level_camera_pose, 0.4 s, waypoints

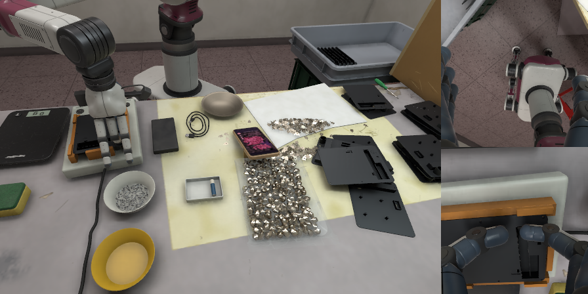R -241 425 451, -2 100 2, 28 3 -96, 11, tips 0 -15 129, 23 95 135, 0 13 132, -23 99 133. L 337 166 992, 0 100 0, -57 0 -82, 126, tips 0 76 145, 23 -74 147, 0 -74 147, -23 -74 147. Camera 489, 3 72 70, 100 -4 0
R440606363498600502528503404011t500500500i500500500m500500500r500500500 L584541498500600500443500418126t500500500i500500500m500500500r500500500

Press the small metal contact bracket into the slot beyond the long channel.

R439607364498600503528503404010i500504496r500502498
